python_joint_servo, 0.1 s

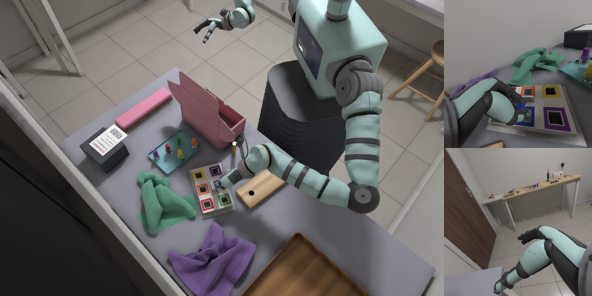R joints -66 131 41 144 43 -98 -117, 413 -333 155, 81 24 -54, 17 -97 -18, 81, tips 13 -10 103, 18 89 104, 3 90 105. L joints 24 70 -35 123 44 -73 127, 484 292 51, 25 -37 -89, -81 -58 1, 9, tips 13 -27 104, 18 -48 105, 3 -49 106. Torso joints 219. Base. Camera 607 702 988, -15 -49 -86, -97 25 3
right.servo_j([-1.151, 2.292, 0.709, 2.515, 0.750, -1.711, -2.045])
right.gripper.move(0.081)
right.move_thumb(0.013, -0.010, 0.103)
right.move_index(0.018, 0.089, 0.104)
right.move_middle(0.003, 0.090, 0.105)
left.servo_j([0.420, 1.225, -0.612, 2.147, 0.762, -1.270, 2.218])
left.gripper.move(0.009)
left.move_thumb(0.013, -0.027, 0.104)
left.move_index(0.018, -0.048, 0.105)
left.move_middle(0.003, -0.049, 0.106)
torso.move(0.219)
base.move(0.000, 0.000, 0.000)

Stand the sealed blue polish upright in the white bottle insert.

right.servo_j([-1.151, 2.293, 0.709, 2.514, 0.751, -1.711, -2.045])
left.servo_j([0.418, 1.222, -0.613, 2.143, 0.757, -1.267, 2.216])
left.gripper.move(0.011)
left.move_thumb(0.013, -0.026, 0.104)
left.move_index(0.018, -0.050, 0.105)
left.move_middle(0.003, -0.051, 0.106)
base.move(0.000, 0.000, -0.001)
